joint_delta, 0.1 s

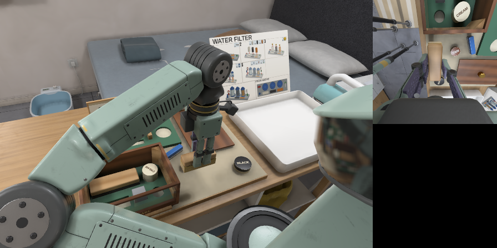R joints -54 108 51 128 49 105 17, 489 -85 1015, -2 -2 -100, 97 -24 -2, 29. Torso joints 591. Base. Camera 201 199 1458, 59 -48 -65, -59 -81 6

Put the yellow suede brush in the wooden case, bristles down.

R402501502478497518609492 B500500500
